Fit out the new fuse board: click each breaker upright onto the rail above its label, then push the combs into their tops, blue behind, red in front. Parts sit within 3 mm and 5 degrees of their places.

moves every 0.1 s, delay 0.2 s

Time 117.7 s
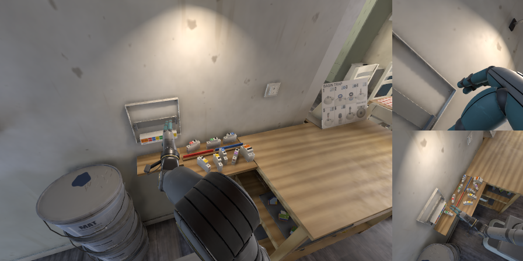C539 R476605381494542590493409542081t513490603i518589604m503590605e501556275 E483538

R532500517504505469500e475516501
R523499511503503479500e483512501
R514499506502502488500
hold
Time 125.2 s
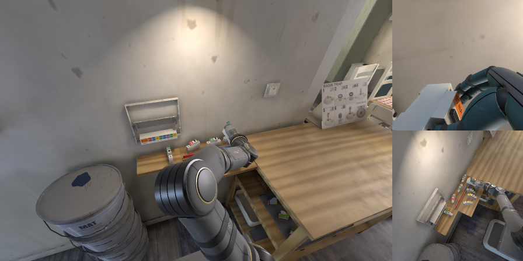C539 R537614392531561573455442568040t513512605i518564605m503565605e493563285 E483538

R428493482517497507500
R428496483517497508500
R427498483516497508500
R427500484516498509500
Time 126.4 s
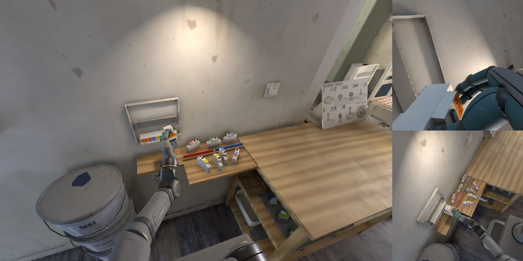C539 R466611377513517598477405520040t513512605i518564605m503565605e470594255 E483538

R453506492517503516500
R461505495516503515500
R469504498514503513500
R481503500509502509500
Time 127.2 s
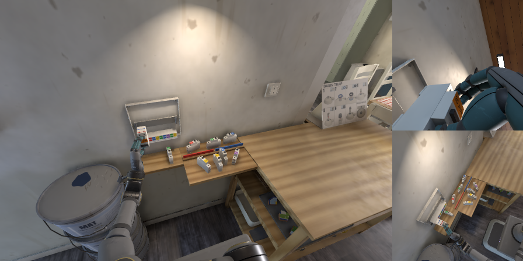C539 R445613374516495599501400495040t513512605i518564605m503565605e466606264 E483538

hold
R497497514501501501500
R492496527
R489496537
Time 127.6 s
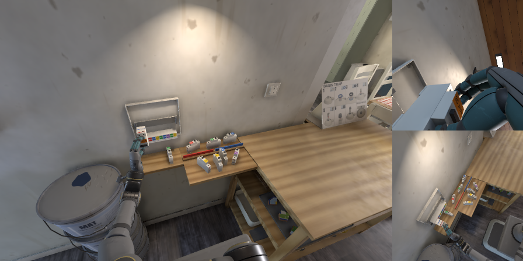C539 R444613374516495599501400495040t513512605i518564605m503565605e466607264 E483538

R488498538e499514537
R489498533e501513531
R490499528500500500500
R493499522500500501500
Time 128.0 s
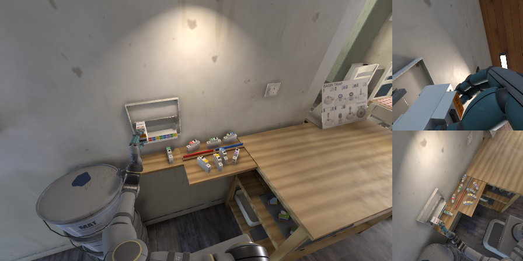C539 R441612384518494598502400494040t513512605i518564605m503565605e465610275 E483538

R495499518499500502500
R497499515498500503500
R498499514497500504500
R499499515
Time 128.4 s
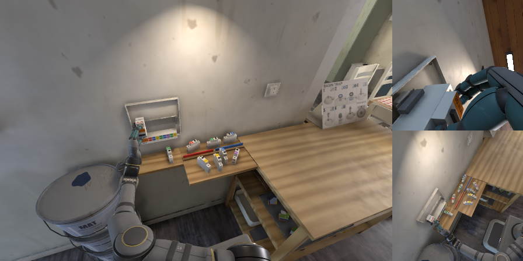C539 R438612390518495598503400494040t512511604i518564605m503565605e466612281 E483538

R499500517497499502500
R500501516500500502500
R501502515503500502500
R502502511503500500500
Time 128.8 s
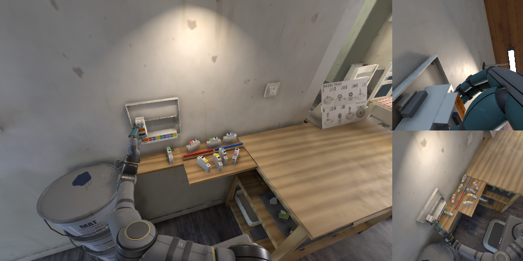C538 R437612393518497598506400496040t508510604i517562604m503564605e466611285 E483538

R503501506501500497500
R504500501500500495500
R505500497500500495500
R505499496500500496500
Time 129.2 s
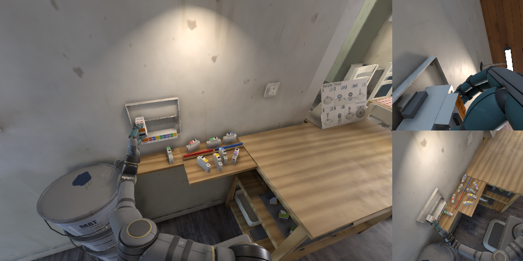C538 R438612392518495598506400494040t509511604i517563605m503564605e466612284 E483538

R504499497
Rt501515498i499492499
hold
hold
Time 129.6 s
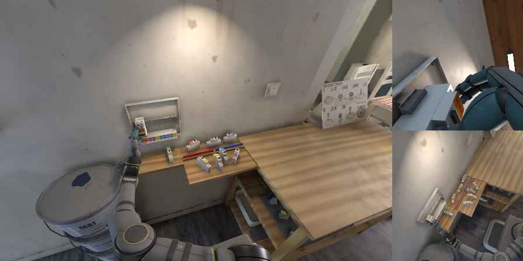C539 R439612390518495598502400494040t512511604i518563605m504565605e466611281 E483538

R502499500t499511499i500494499m500496499
Rt500504500i500498500m500499500
R502499498t500499500i500501500m500501500
R503499496499500501500t500499500i500502500m500502500
R509499490496497504500t500499500i500502500m500502500
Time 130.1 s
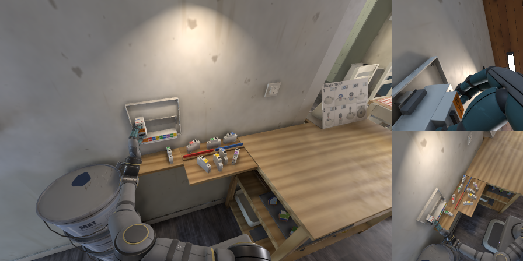C539 R439612390518494598502400494043t512509605i518564606m504565605e466611281 E483538

R517499484492493508500t500498500i500503500m500503500e498482468
R531499483488490512500t500495500i500507500m500506500
R544500486485489514500t500494500i500509500m500508500
R557502495483489515500t501497500m500506500
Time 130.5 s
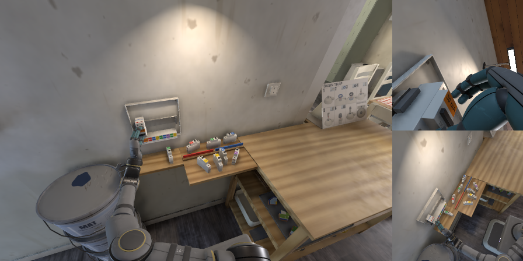C539 R442612387512501599508400500049t512507605i518568606m504569605e465607273 E483538

R565504503481490515500
R571507511479491515500
R573509518478493515500e509471499
R573512523477496514500e509472510
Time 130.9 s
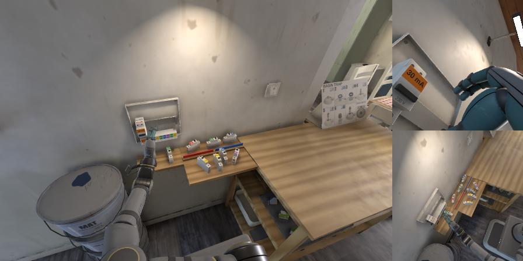C539 R462614387497524597523406524058t513504605i518575606m504575605e467597265 E483538

R570513526477499514500
R564515528476502514500
R557515528476504513500
R549516528477505513500
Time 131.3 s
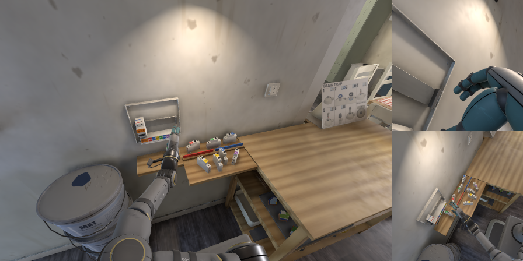C539 R480618393490543590534416543058t513504605i518575606m504575605e471587270 E483538

R541516527478507512500
R533517525478508512500
R526517522478510512500
R521518520479511513500
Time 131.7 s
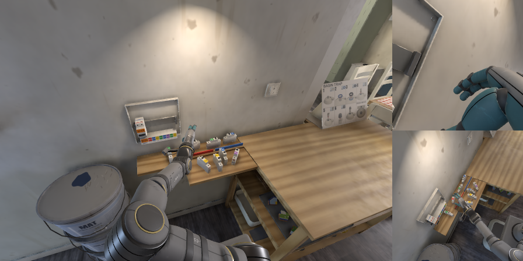C539 R494624401489562578547434559058t513504605i518575606m504575605e477577280 E483538

R516518518480512513500
R511519516481513513500
R506519514481513513500e479548516
R502520513481513513500e484546519
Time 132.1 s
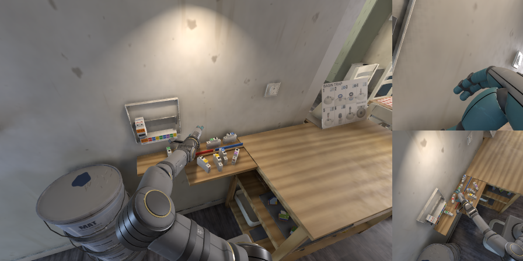C539 R500631407488577562565458564058t513504605i518575606m504575605e476582286 E483538

R500520512482514514500e494535525
R500521511482514514500e501526528
R499520510484514513500e505519527
R500515507488510509500
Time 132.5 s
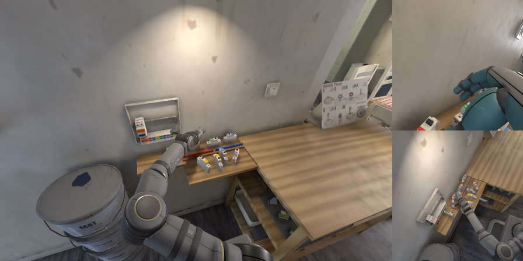C539 R500637410485585550577478561058t513504605i518575606m504575605e472594293 E483538

R500508504493506505500
hold
hold
hold
